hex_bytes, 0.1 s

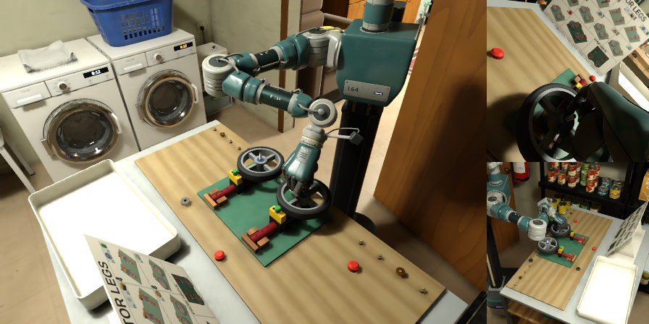R 132 620 604, 0 100 0, -62 0 -79, 7, tips 19 30 107, 18 61 108, 7 45 63, -10 43 56, -22 42 51. Base. Camera 703, -3 64 77, 100 5 0

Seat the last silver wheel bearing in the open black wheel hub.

8017FD7ED800800800E9A8037E68077FA813807800800800800800800800800800800800800
